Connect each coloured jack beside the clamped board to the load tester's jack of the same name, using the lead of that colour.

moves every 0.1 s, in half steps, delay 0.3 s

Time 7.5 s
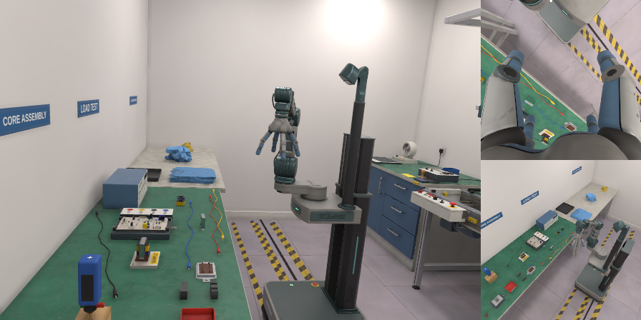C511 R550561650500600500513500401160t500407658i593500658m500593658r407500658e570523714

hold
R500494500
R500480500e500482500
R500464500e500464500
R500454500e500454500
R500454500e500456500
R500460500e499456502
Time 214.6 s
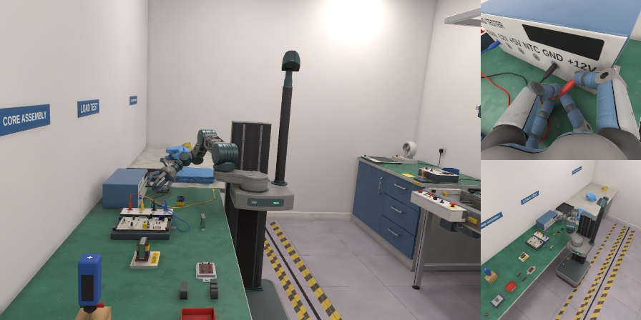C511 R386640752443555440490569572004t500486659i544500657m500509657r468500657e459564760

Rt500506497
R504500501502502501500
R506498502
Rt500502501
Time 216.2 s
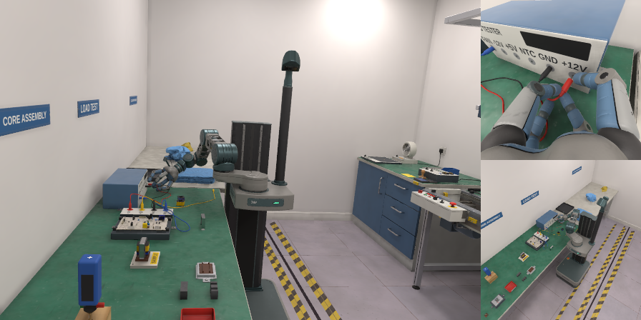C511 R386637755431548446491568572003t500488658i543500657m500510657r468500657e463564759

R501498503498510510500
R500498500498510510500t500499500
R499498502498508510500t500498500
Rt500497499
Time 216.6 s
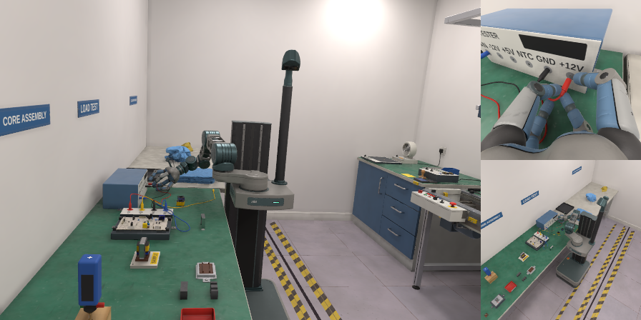C511 R386637755424542450491568572002t500489658i543500657m500510657r468500657e465565758

R500500500499502502500t500499499
Rt500501499m500497499
Rt500503500
hold
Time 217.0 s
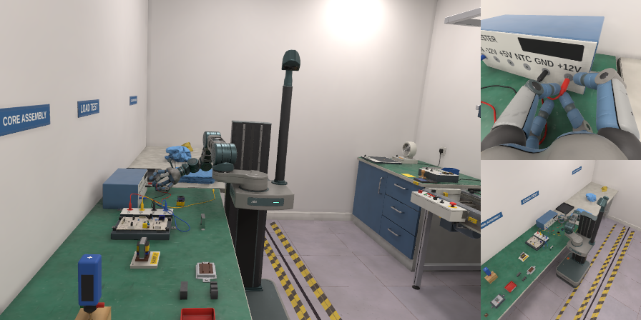C511 R386637756421538453490568572003t500485658i543500657m500508656r468500657e466566758

Rt500501499i496500500m500502501r504500500
Rt500500499
R499502497i496500500r504500500
R500502496i496500500r504500500
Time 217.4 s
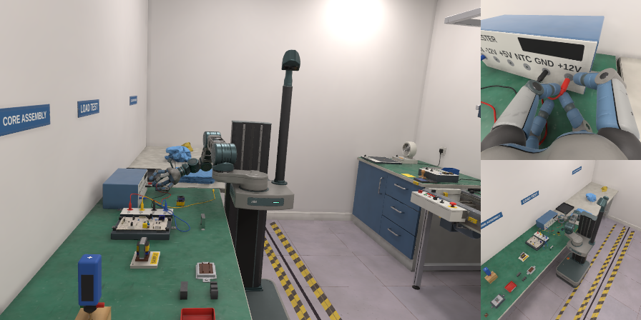C511 R386637756421539453491569572002t500487658i542500657m500508657r469500657e466565757

R500502496i496500500
Ri496500500r504500500
Ri496500500r504500500
Ri496500500
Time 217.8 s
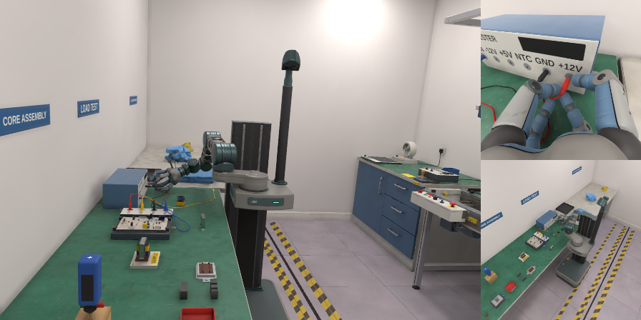C511 R386637755421539453491569572004t500486657i537500657m500509657r474500657e466566757

Ri496500500r504500500
R498500499i496500500
Ri496500500r504500500
Ri496500500r504500500
Ri496500500
Ri496500500r504500500
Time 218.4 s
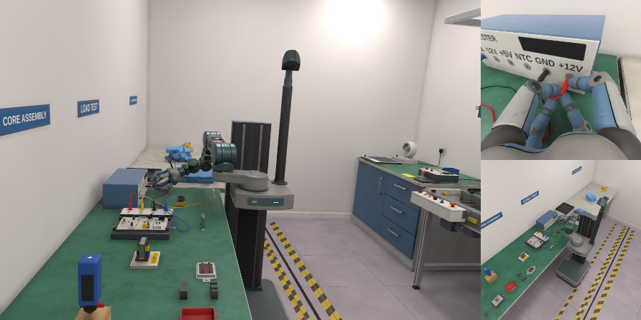C511 R386637755421539453491569572004t500486657i531500657m500509657r480500657e466566757

Ri496500500r504500500
Ri496500500
Ri496500500r504500500
Ri501500500r504500500
Ri501500500r505500500
Rr506500500
Rr506500499
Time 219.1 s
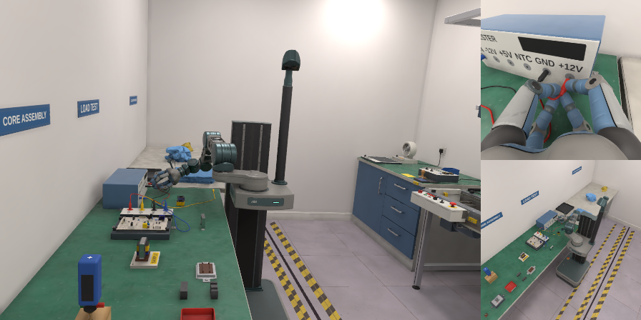C511 R386637755420539453491569572004t500486657i525500657m500510658r486500658e466566757

Rr507500499
Rr508500498
Rr509500498
Ri499500500m500497499r506500498
Rt500504498i493500498m500491496r511500494
Rt500508496i488500495m500486492r516500490
Rt500509495i487500494m500484491r518500489
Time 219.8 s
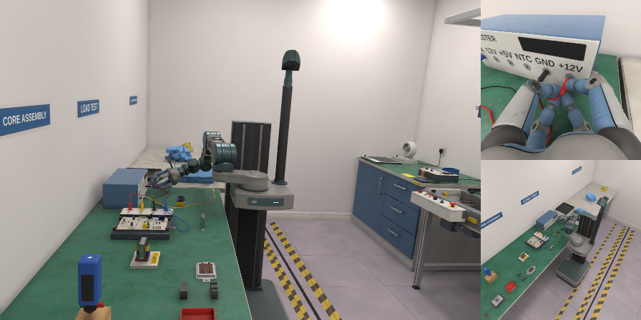C511 R386637755420539453491569572006t500486657i525500657m500511658r490500660e466566757

hold
Rt500508496i489500495m500484491
Ri489500495
Rt500508496r518500489
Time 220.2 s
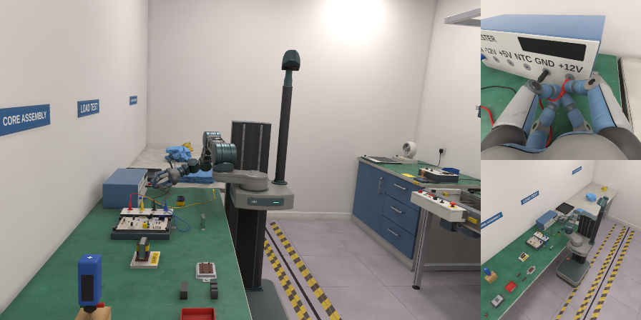C511 R386637755420539453491569572003t500488656i521500656m500510658r491500659e466566757

Rt500511494i484500492m500479487r523500485
R499498502501496498500t500521487i470500482m500466475r536500473
R497498501501494498500t500528480i459500469m500455460r545500458
Rt500527480m500455459r545500457
R497500497t500527480r545500457
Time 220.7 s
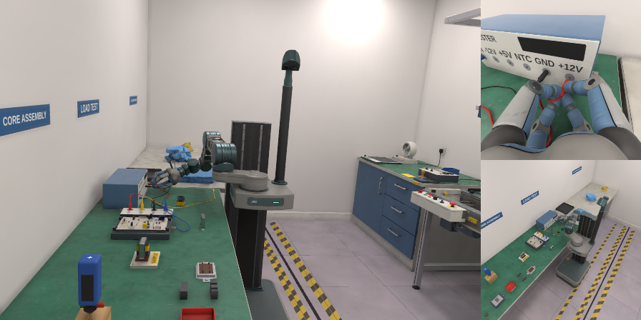C511 R386637755421539453490568572001t500490656i520500656m500510658r492500658e466566757

R495500496500498500500
R491500495
R488500493
R486500493
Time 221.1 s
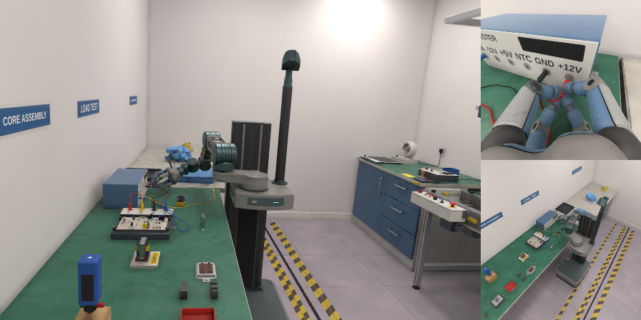C511 R385637755422539451489568572000t500490655i518500655m500510658r493500658e465566758

R484502492
R481502489
R478502485
R474502484
